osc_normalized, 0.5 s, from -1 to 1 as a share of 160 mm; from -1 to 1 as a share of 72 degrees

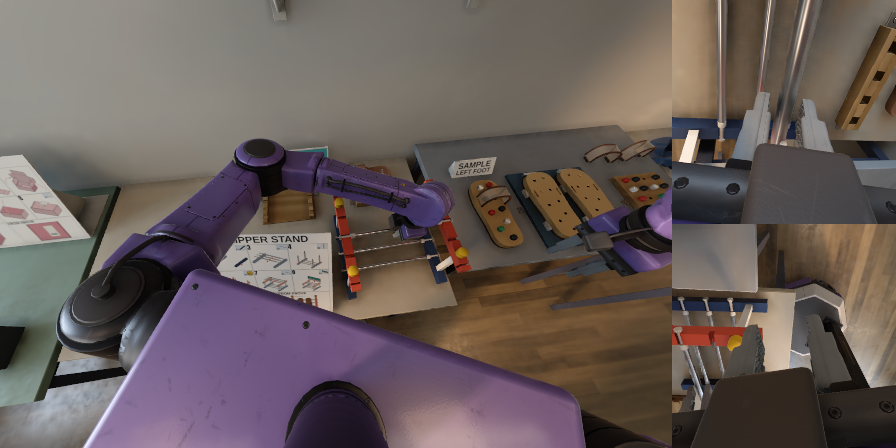R 379 -380 322, 0 0 -100, -78 -62 0, 40. L 431 -67 171, 19 10 -98, 87 44 22, 26. Base. Head 17 63. Camera 111 18 751, 43 13 -89, 30 -96 0

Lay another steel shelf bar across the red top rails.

[0.000, 0.000, 0.000, 0.000, 0.000, 0.000, 0.15, 0.005, 0.163, 0.296, -0.007, 0.015, 0.232, 0.45, 0.000, 0.000, 0.000, 0.000, 0.000]
